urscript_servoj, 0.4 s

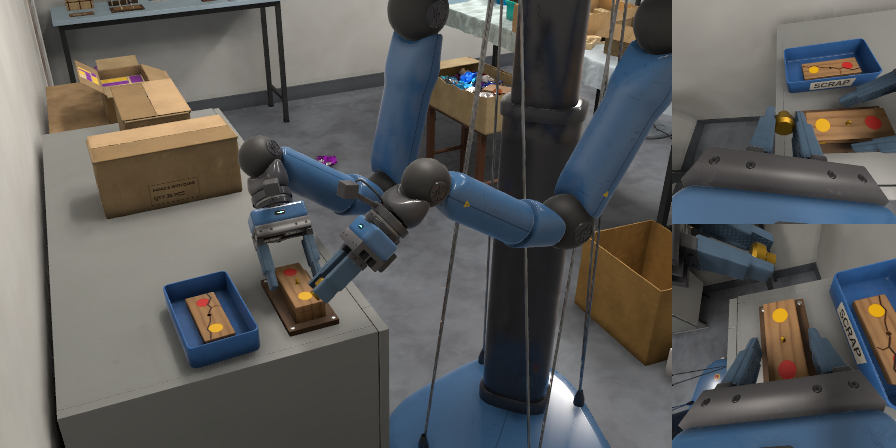R joints 31 6 120 47 -106 125, 498 -282 946, 50 52 -69, 72 -69 0, 66. L joints -40 22 101 0 -70 161, 567 -197 987, 61 -52 -60, -76 -60 -25, 27. Torso joints 636. Base. Camera 1356 215 1574, -79 -38 -47, -42 91 -4
servoj([0.5379, 0.1124, 2.0861, 0.8223, -1.8450, 2.1818]) # right
rq_move(76) # right
servoj([-0.7011, 0.3911, 1.7553, 0.0051, -1.2174, 2.8181]) # left
rq_move(182) # left
set_torso([0.636])
set_base([0.000, 0.000, 0.0000])

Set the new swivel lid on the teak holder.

servoj([0.5843, 0.1194, 2.1240, 0.8573, -1.8865, 2.2056]) # right
servoj([-0.7229, 0.4709, 1.6592, -0.0042, -1.2912, 2.8311]) # left
rq_move(215) # left
